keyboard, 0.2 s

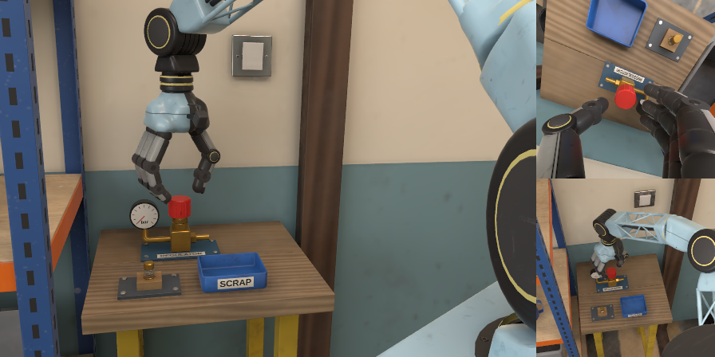R -162 262 935, 0 100 0, -85 0 -53, 56, tips 0 -41 176, 30 38 178, 0 39 178, -30 38 178. Camera 398, 1 25 97, 100 -3 0

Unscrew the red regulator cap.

> e20 x1
